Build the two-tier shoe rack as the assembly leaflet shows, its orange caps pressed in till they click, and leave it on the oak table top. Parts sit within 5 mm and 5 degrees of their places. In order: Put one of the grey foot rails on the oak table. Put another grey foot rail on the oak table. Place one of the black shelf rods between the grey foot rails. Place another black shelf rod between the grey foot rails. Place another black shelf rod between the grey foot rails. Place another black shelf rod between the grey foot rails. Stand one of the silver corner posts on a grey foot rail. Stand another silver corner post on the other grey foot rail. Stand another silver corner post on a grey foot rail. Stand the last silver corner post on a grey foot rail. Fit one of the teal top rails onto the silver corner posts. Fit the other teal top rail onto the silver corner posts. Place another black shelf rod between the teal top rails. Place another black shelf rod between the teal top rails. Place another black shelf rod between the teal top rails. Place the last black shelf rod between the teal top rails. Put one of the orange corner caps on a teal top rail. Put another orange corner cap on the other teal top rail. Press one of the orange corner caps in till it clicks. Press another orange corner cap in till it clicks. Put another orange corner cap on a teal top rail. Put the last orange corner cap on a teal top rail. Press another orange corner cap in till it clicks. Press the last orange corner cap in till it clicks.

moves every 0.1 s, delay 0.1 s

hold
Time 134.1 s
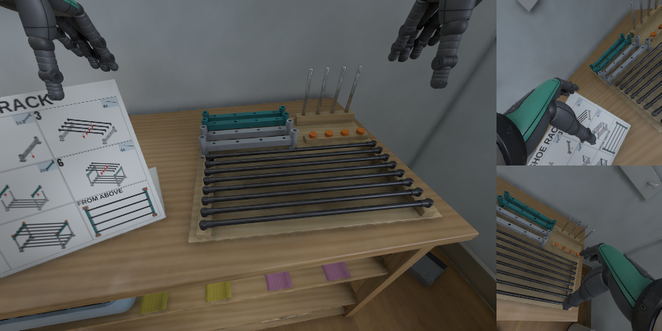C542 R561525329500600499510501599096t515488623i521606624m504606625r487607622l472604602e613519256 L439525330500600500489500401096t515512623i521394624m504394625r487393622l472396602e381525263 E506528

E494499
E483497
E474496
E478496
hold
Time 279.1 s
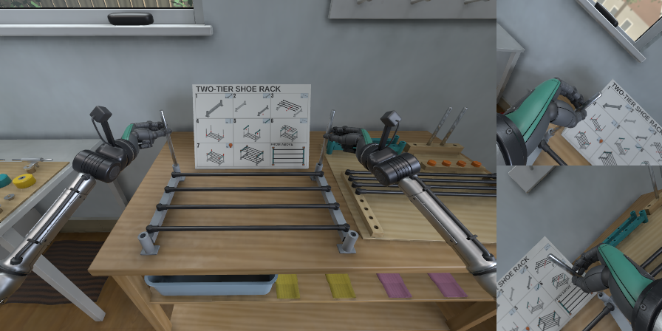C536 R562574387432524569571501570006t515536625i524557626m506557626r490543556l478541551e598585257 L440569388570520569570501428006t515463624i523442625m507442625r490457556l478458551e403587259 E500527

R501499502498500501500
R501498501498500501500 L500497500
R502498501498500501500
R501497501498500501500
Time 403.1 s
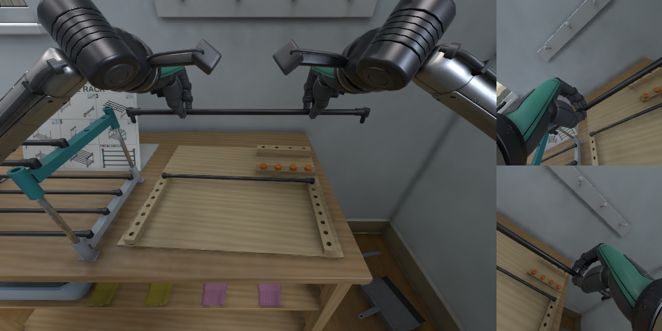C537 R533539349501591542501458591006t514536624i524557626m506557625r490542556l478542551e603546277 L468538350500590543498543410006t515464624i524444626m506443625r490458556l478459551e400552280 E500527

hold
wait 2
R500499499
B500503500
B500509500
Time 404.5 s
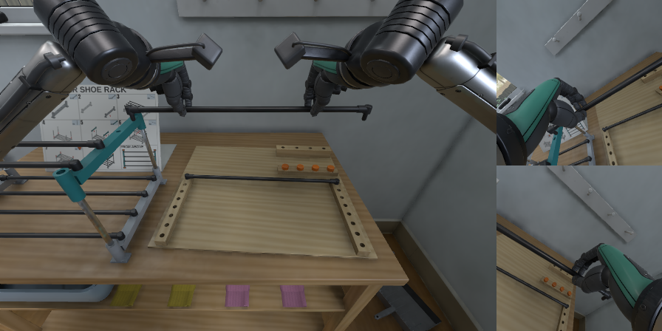C537 R533539349501591542501458591006t514536624i524557626m506557625r490542556l478542551e599545277 L468538350500590543498543410006t515464624i524444626m506443625r490458556l478459551e398552281 E500527

B503560500
B503563499
B503565499
B503567499
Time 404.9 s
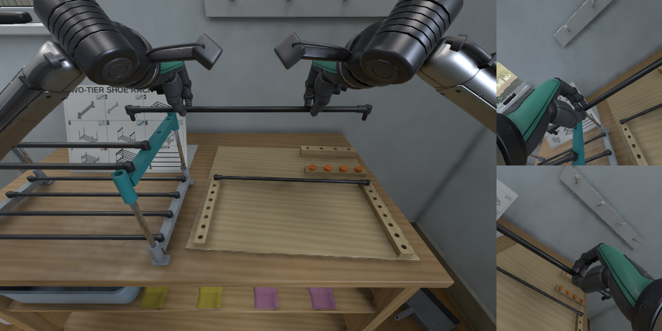C537 R533539349501591542501458591006t514536624i524557626m506557625r490542556l478542551e602545277 L468538350500590543499543410006t515464624i524444626m506443625r490458556l478459551e401552281 E500527

B503569499
B503570499
B503570500
B503570500
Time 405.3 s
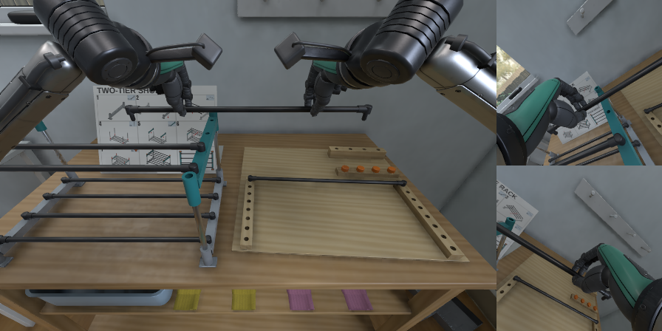C537 R533539349501591542501458591006t514536624i524557626m506557625r490542556l478542551e599545277 L468538350500590543499543410006t515464624i524444626m506443625r490458556l478459551e397552281 E500527

B503569499
B503568499
B503565499
B503563500
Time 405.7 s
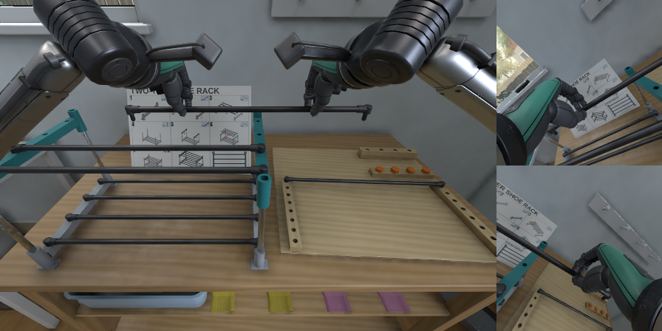C537 R533539349501591542501458591006t514536624i524557626m506557625r490542556l478542551e599545277 L468538350500590543499543410006t515464624i524444626m506443625r490458556l478459551e398552281 E500527

B503559500
R501500500 B503555499
B502550499
Rt501517494i498488495m500493497r500501500 B502546500
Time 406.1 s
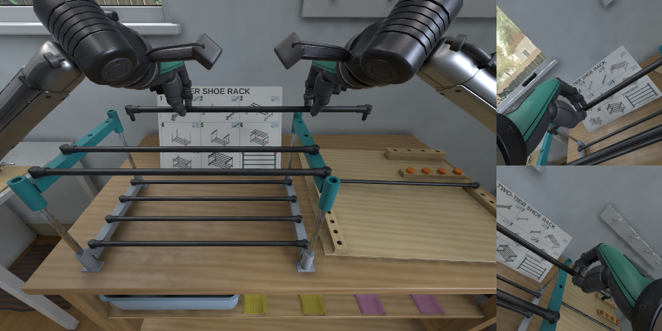C537 R533538349501591542501458591006t514536624i524557626m506557625r490542556l478542551e603545277 L468538350501590543499543410006t515464624i524444626m506443625r490458556l478459551e401552281 E500527

B502540500
Lt502483494i499508497m499507496r499499500l500499499 B502535499
B501529499
B501522500
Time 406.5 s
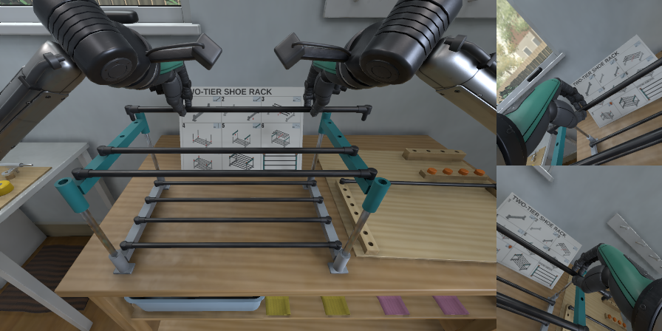C537 R533539349501591542501458591006t514536624i525557626m506557625r490543556l478542551e603545277 L468538350501590543499543410006t515464624i524444625m506443625r490458556l478459551e402552281 E500527

B501515500
B500509500
hold
hold
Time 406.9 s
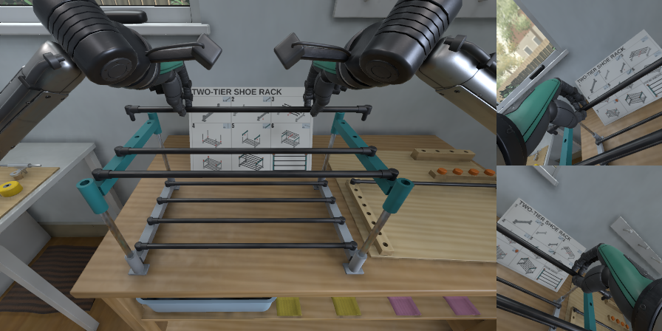C537 R533539349501591542501458591006t514536624i525557626m506557625r490543556l478542551e603545277 L468538350501590543499543410006t515465624i524444625m506444625r489457556l478458550e401552281 E500527

hold
hold
hold
R497508500 L497508499
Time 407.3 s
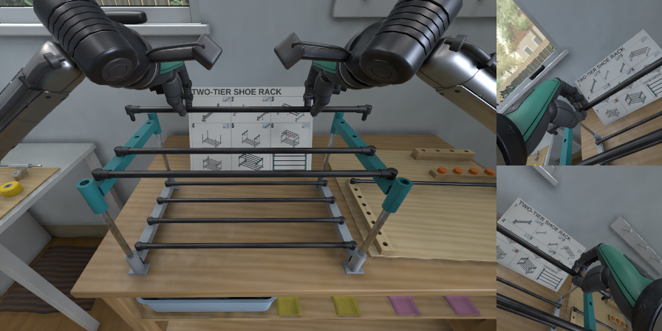C537 R533539349501591542501458591006t514536624i525557626m506557625r490543556l478542551e602545277 L468538350500590543499543410006t515465624i524444625m506444624r489457556l478458550e401552281 E500527

R496517499 L496517499
R496519499 L497519499
R498514500 L498515499501500500500
R499509500 L499508500
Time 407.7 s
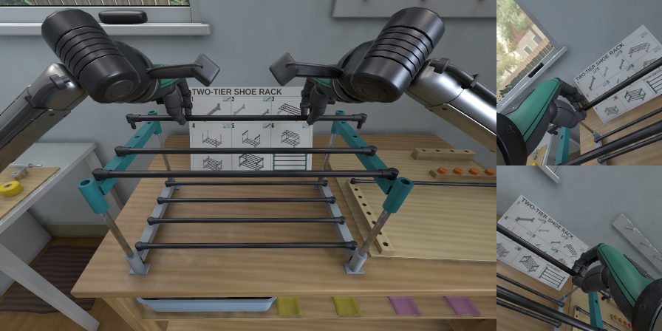C537 R532544349501591542501458591006t514536624i525557626m506557625r490543556l478542551e603548276 L467543350500590543499543410006t515465624i525444625m506444624r489457556l478458550e399554278 E500527

hold
Rt502518494
hold
hold
R500502500501499500500 L501502499
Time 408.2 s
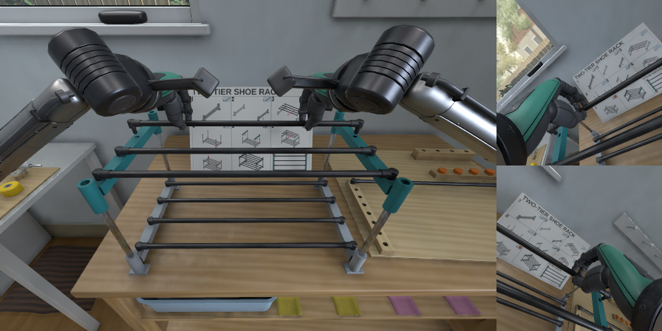C537 R532546349501591542501458591006t515536625i525557626m506557625r490543556l478542551e603549276 L467545350500590544499544410006t515465624i525444625m506444624r489457556l478458550e398556277 E500527

R500504499 L501505499
R500506499 L501506499m500506497
R500505500 L500505500
R500504500 L500505500
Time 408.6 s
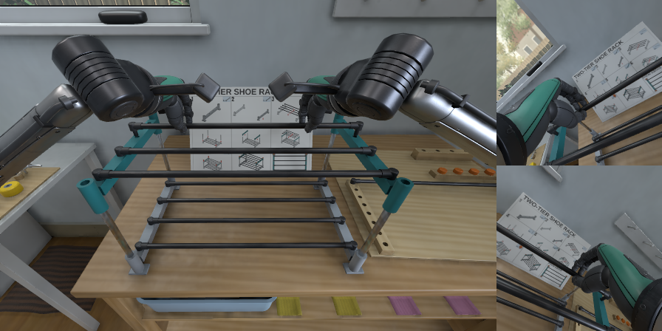C537 R532548349501590543500457590006t515536625i525557626m506557625r490543556l478542551e604550275 L467547350500590544499544410006t515465624i525444625m506444624r489457556l478458550e398556277 E500527

R500503499 L500504500
R500502499 L500502499
hold
hold
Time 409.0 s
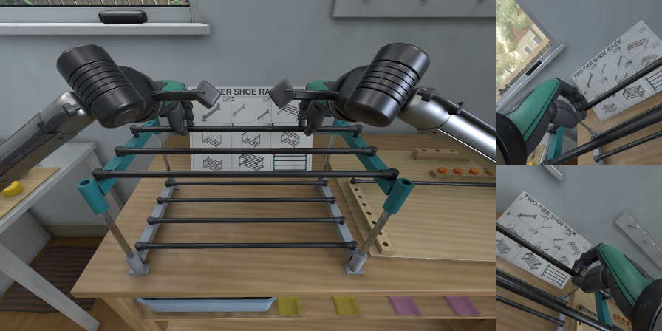C537 R532550349501590543500457590006t515536625i525557626m506557625r490543556l478542551e604550275 L467549350500590544499544410006t515465624i525444625m506444624r489457556l478458550e397557276 E500527

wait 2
R500505500t501509497i498494498m500497499 L500505500t501491497i499504499m500503499
R500509500t499500500i500499500m500499500 L500509500t499500500i500501500m500501500
R500507499t500499500i500501500m500501500 L500507500t500501500i500499500m500499500
R500502499t500499500i500502500m500502500 Lt500501500i500498500m500498500
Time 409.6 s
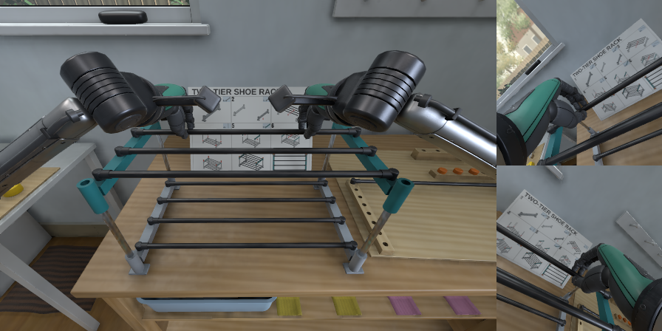C537 R532552349500590543500457590009t514534625i525557626m507557625r490543556l478542551e605552274 L467551350500590544499544410008t515466625i525443626m506443625r489457556l478458550e397558275 E500527

Rt500498500i500502500m500503500 Lt500502500i500498500m500498500
Rt500498500i500503500m500503500 Lt500503500i500497500m500497500
Rt500494500i500508500m500507500r500498503l500499503 Lt500506500i500493500m500493500r500502503l500501503
Ri499506500m500505500r500497504 Li499494500m500494500r500501503
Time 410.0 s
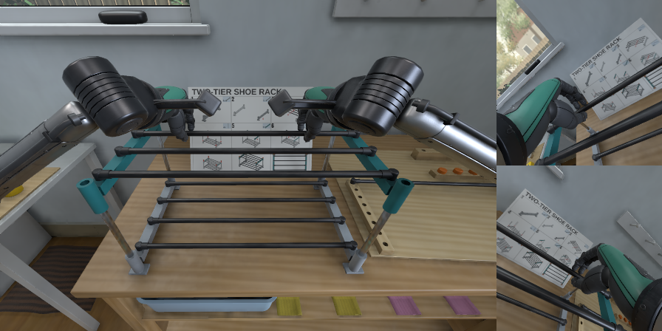C537 R532552349500590543500457590013t514532625i525560626m507561625r490543556l478542551e605552274 L467551350500590544499544410012t515468625i525441626m506441625r489457556l478458550e397558275 E500527

R500499500i499504499r500498507l501498506 Lt500503500r500502506l501502506
R500493500 L500494499r500500504l501501503
R500481500r500500504l500500503 L500482500r500500504l501502503
R501472501500501500500r500500502l500500502 L502473501r500500502l501501503
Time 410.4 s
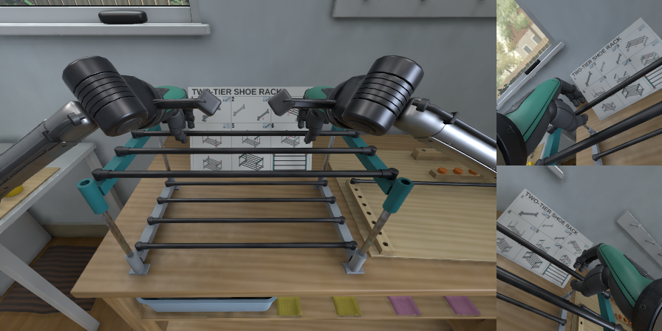C537 R532551349501590543500457590023t514527625i524566625m507565625r490540563l479539557e604551274 L467550350500590544499544410023t515472625i524435626m506435625r490459562l478460556e397558276 E500527

R503470501r500500502e496485507 L504470501499500500500r500500502
R504477501499501500500e498486504 L505476501r500500502
R503487501l500500501e499493502 L503487501l500500501
Rt501501499 Lr500501501
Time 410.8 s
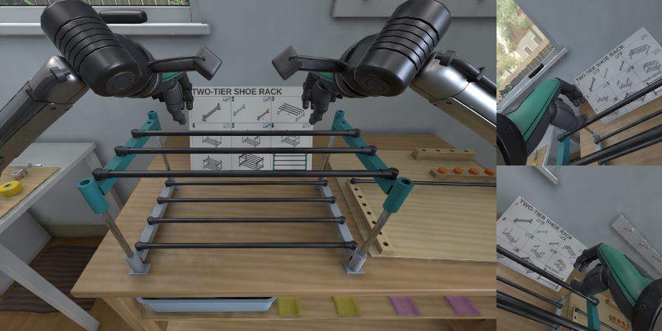C537 R533540350501591542501458591024t514527625i524566625m507565625r490540566l478539559e603546277 L469539351500590543499543410023t515473625i524435626m506435625r490459565l479461559e401553281 E500527

hold
hold
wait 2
B500499500
B500495500
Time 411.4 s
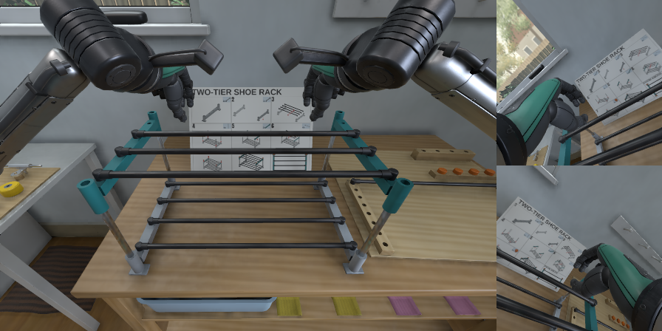C537 R533540350501591542501458591023t515528624i524566625m507565625r490540566l478539559e602546277 L469539351500590543499543410023t515473625i524435626m506435625r490460566l478461559e401553281 E500527

B500489500
B500483500
B500477500
B500471500
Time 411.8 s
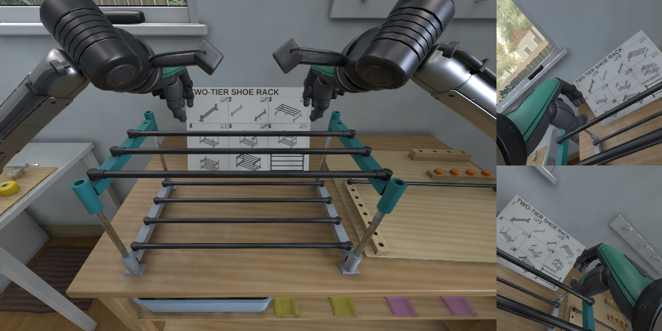C537 R533540350501591542501458591023t515528624i524566625m507565625r490540566l478539559e603546277 L469539351501590543499543410023t515473625i524435626m506435625r490460566l478461559e402553281 E500527

B500466500
B500461500
B500456500
B500451500
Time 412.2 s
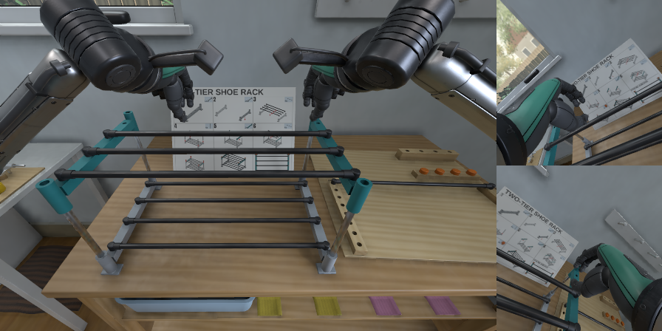C537 R533540350501591542501458591023t515528624i524566625m507565625r490540566l478539559e603546277 L469539351501590543499543410023t515473625i524435626m506435625r490460566l478461559e402553281 E500527

B501447500
B501444500
B500441500
B500437500
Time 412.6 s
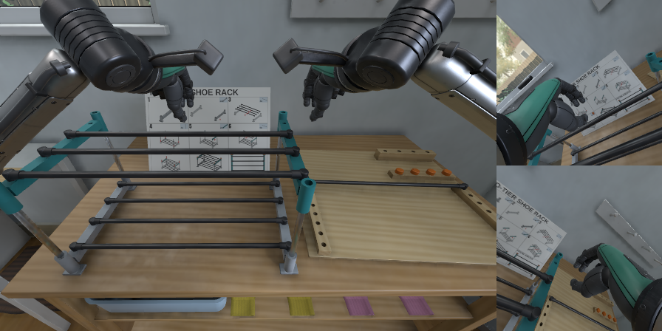C537 R533540350501591542501458591023t515528624i524566625m507565625r490540566l478539559e606546277 L469539351501590543499543410023t515473625i524435626m506435625r490460566l478461559e405553281 E500527

B500435500
B500433500
B500432499
B501431499
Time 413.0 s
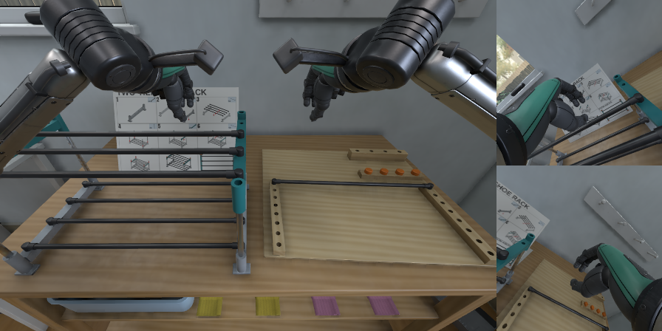C537 R533540350501591542501458591023t515528624i524566625m507565625r490540566l478539559e602546277 L469539351500590543499543410023t515473625i524435626m506435625r490460566l478461559e401553281 E500527

B501431500
B500431500
B500432500
B500434500
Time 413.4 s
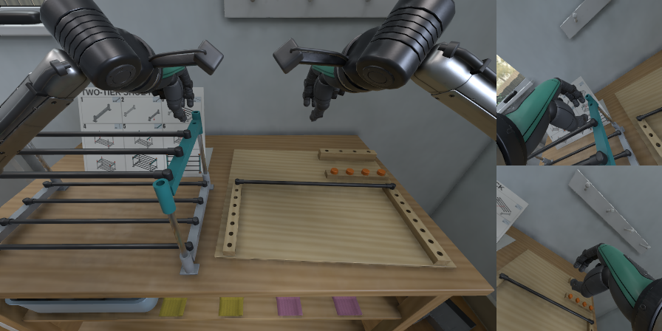C537 R533540350501591542501458591023t515528624i524566625m507565625r490540566l478539559e603546277 L469539351500590543499543410023t515473625i524435626m506435625r490460566l478461559e401553281 E500527

B500436500
B500438500
B501441500
B501444500
